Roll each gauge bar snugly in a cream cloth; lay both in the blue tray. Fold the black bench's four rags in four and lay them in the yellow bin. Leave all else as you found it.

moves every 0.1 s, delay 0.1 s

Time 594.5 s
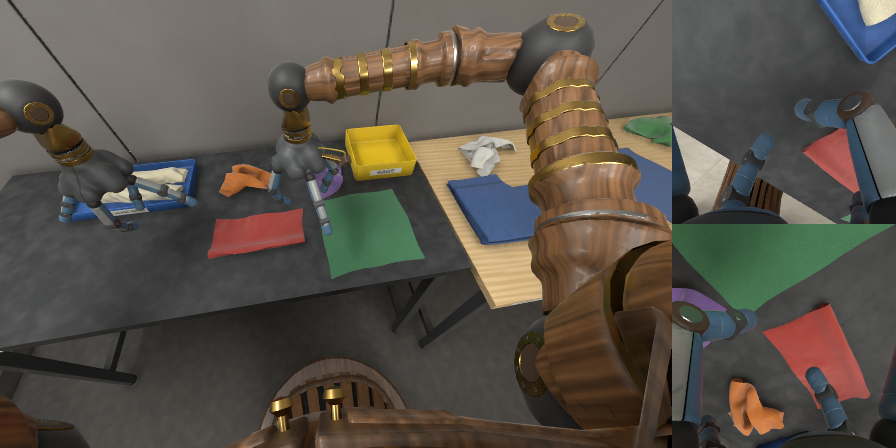C554 R480631369500600500409500458084t500448679i646500657m500552679r354500658e583545360 L374630352500600500484500599040t500530679i646500658m500470679r354500657e331542258 E490554

hold
R500500499
R495502497500501500500
R488504495500502500500
R481506494500504500500
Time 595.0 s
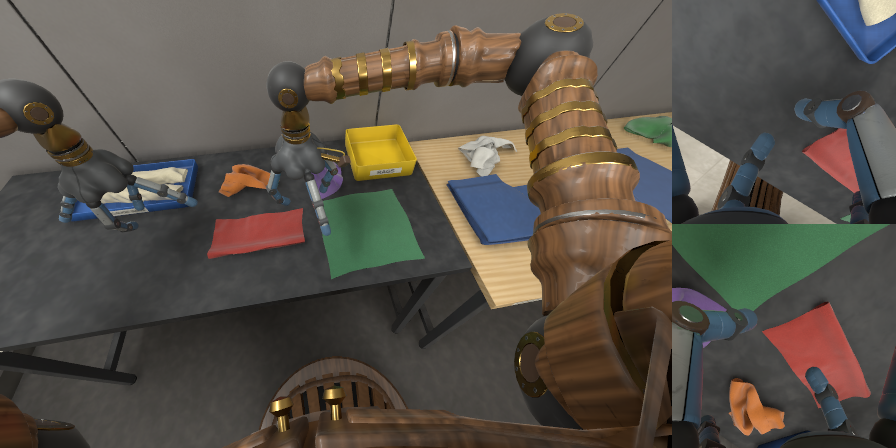C554 R478631369500600500409500459084t500448679i646500657m500552679r354500658e581545361 L374630352500600499484500599040t500530679i646500658m500470679r354500657e331542258 E490554

R476509492500505500500
R472510490500506500500e469505505
R469510490501507501500
R469510489501506501500
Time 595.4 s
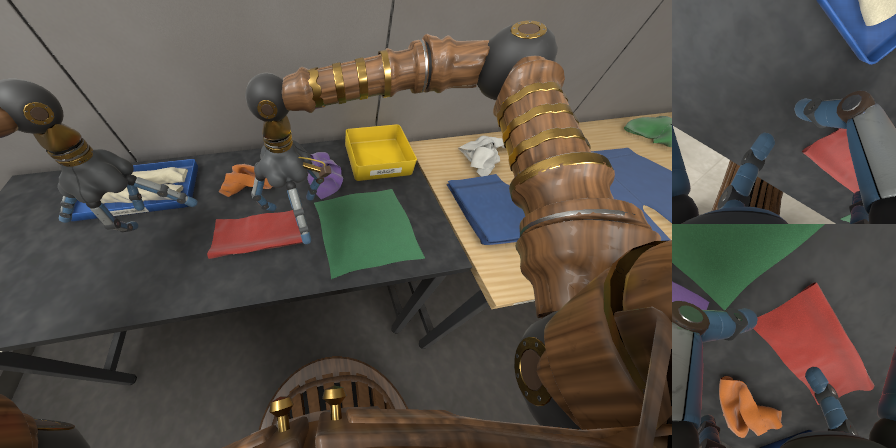C554 R466635366501600499405500467084t500448679i646500657m500552679r354500658e567548363 L374629352500600499484501599040t500530679i646500658m500470679r354500657e331542258 E490554

R470511489500506500500
R469512490500506500500e467510502
R469512490501506501500e466507500
R472514491501506501500e471511500
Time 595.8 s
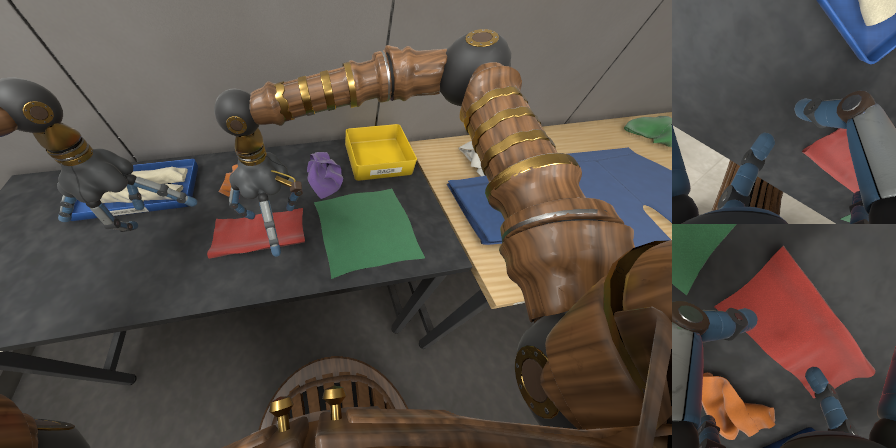C554 R452641362501600499403501477084t500448679i646500657m500552679r354500658e552552364 L374629352500600499484501599040t500530679i646500658m500470679r354500657e331542258 E490554

R476518492500505501500e473514499
R486521494500503501500
R497521497
R501516500
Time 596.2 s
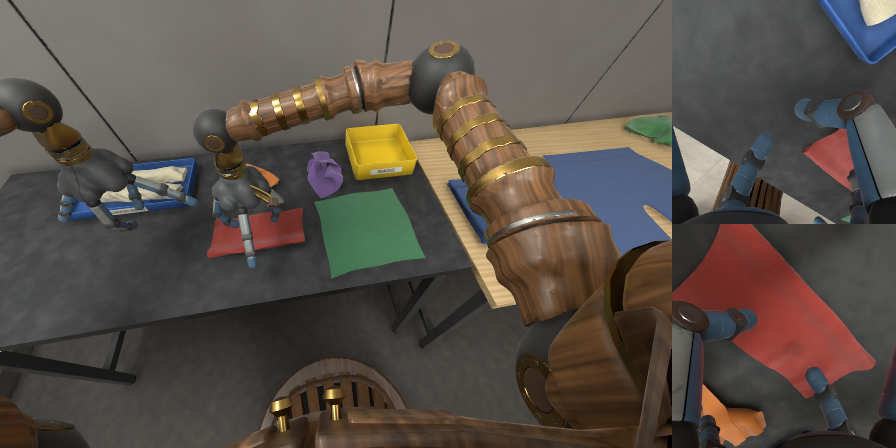C554 R443648359501600499401501483084t500448679i646500657m500552679r354500658e545555364 L374629352500600499484501599040t500530679i646500658m500470679r354500657e332542258 E490554

R502511499
R501505499
hold
hold
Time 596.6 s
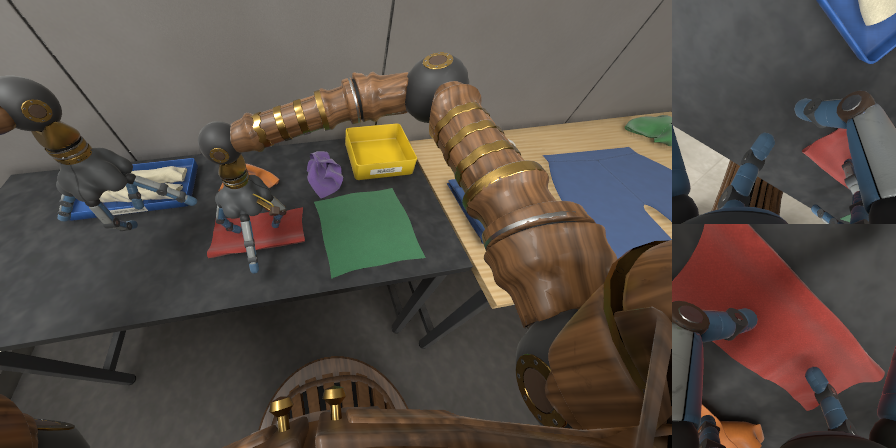C554 R443653359500600500401500483084t500448679i646500657m500552679r354500658e544559364 L374629352500600499484501599040t500530679i646500658m500470679r354500657e331542258 E490554

hold
R502503499
R502506499
R501507499
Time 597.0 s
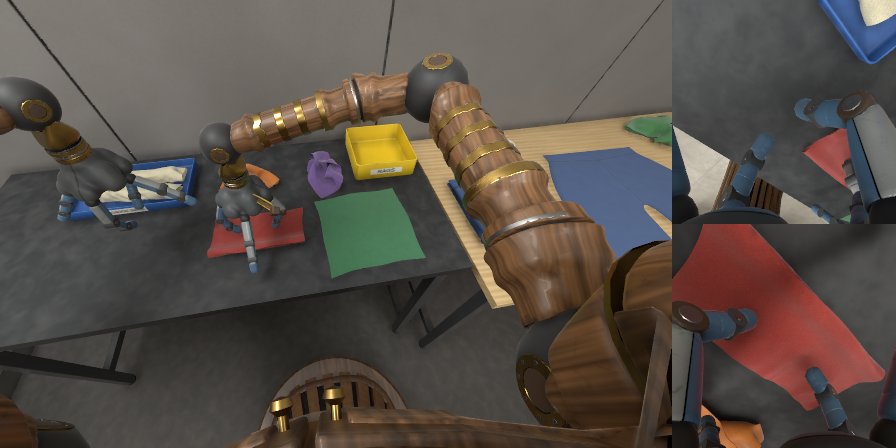C554 R443654359500600500401500483084t500448679i646500657m500552679r354500658e545560364 L374629352500600499484501599040t500530679i646500658m500470679r354500657e331542258 E490554

R501506499
R501504499
hold
hold
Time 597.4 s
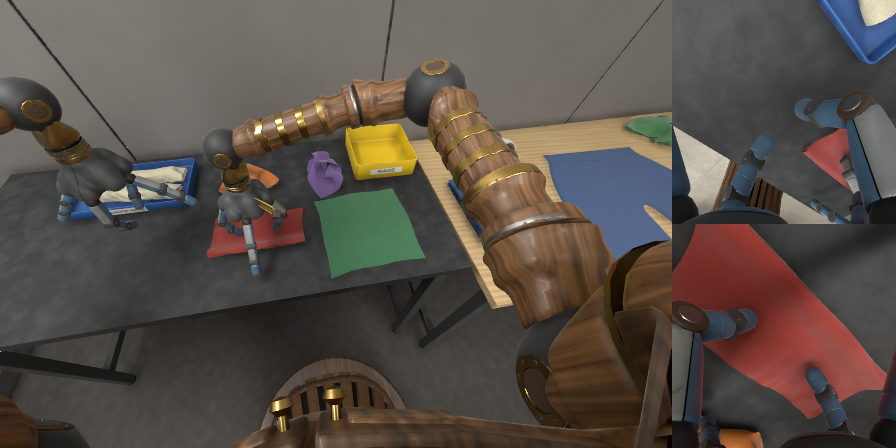C554 R443657359500600500401500483084t500448679i646500657m500552679r354500658e544561364 L374629352500600499484501599040t500530679i646500658m500470679r354500657e331542258 E490554

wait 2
R501500499
R501501499
R501501499
hold
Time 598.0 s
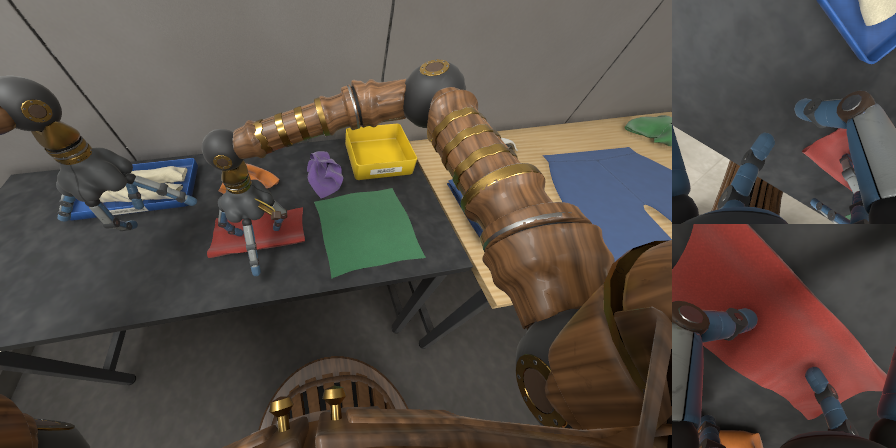C554 R443657359500600500401500483084t500448679i646500657m500552679r354500658e544561364 L374629352500600499484501599040t500530679i646500658m500470679r354500657e331542258 E490554

R501500499
R501501499
hold
R501501500
R501502500
hold
hold
Rm500501501
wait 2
Rt500505500m500496501
hold
Rt500505500m500495500
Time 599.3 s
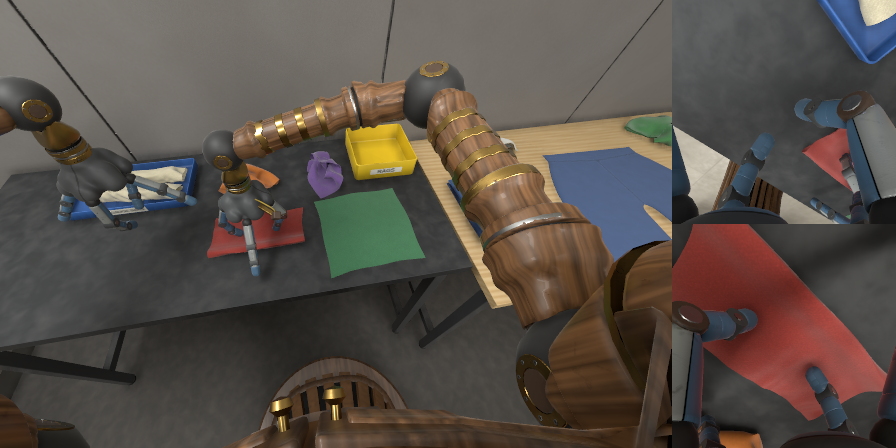C554 R443657359500600500401500483080t500451679i646500657m500550679r354500658e544562365 L374629352500600499484501599040t500530679i646500658m500470679r354500657e331542258 E490554

R502503499t500505500m500495500
R502502499t500505500m500495500
Rt500505500m500495500
Rt500505500m500495500
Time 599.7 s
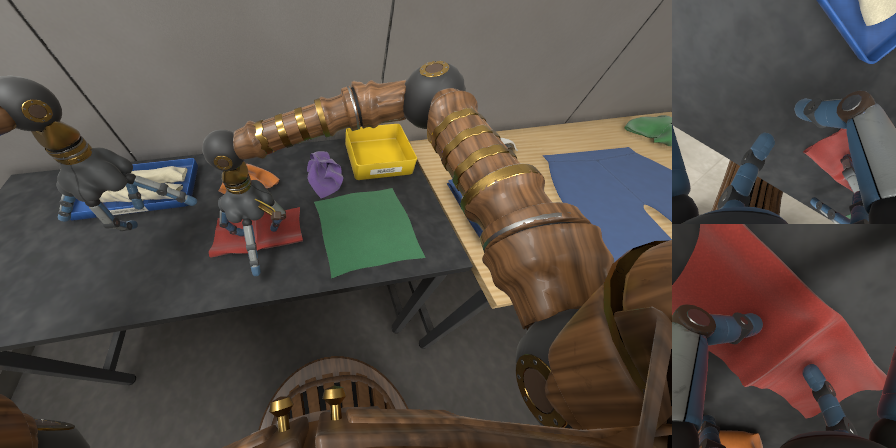C554 R443657359500600500401500483069t500456679i646500657m500545679r354500658e544562365 L374629352500600499484501599040t500530679i646500658m500470679r354500657e331542258 E490554

Rt500504500m500496500
Rt500504500m500496500
Rt500504500m500496500
Rt500504501
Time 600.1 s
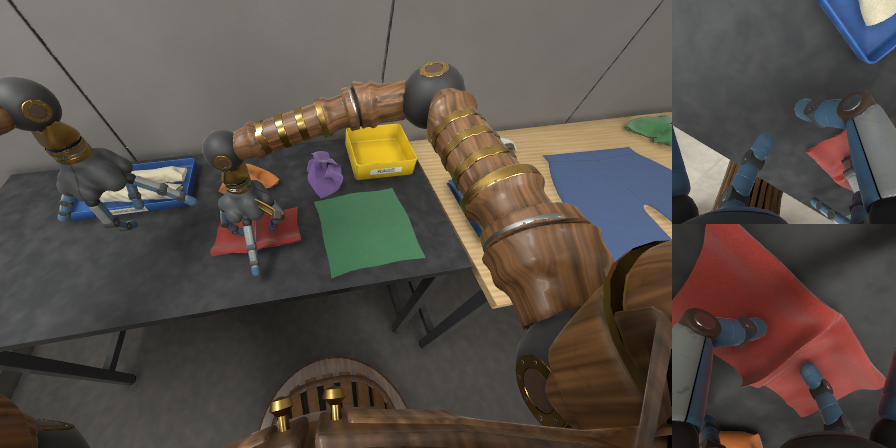C554 R443658359500600500401500483059t500462678i646500657m500540678r354500658e544562365 L374629352500600499484501599040t500530679i646500658m500470679r354500657e331542258 E490554

Rt500504501m500497501
Rt500504501m500497501
R501502499t500505500m500496500
Rt500505500m500495500
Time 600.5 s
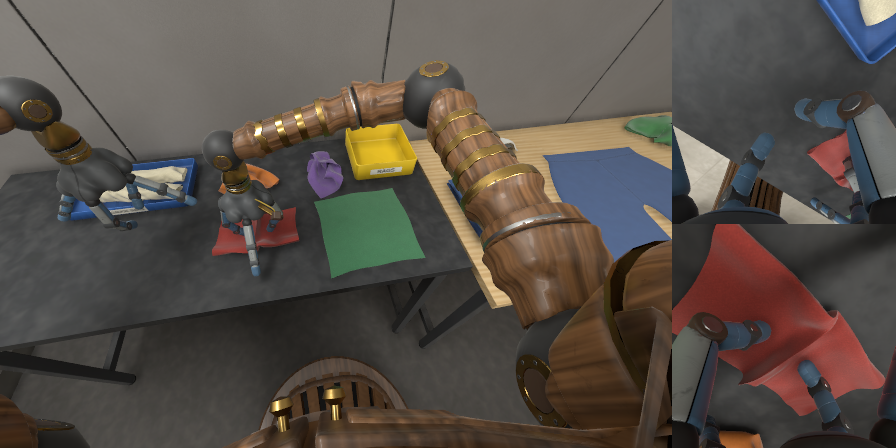C554 R443657359500600500401500483049t500467679i646500657m500536679r354500658e544562365 L374629352500600499484500599040t500530679i646500658m500470679r354500657e331542258 E490554

Rt500505500m500496500
Rt500504500m500496500
Rt500504500m500496500
Rt500504501m500496501
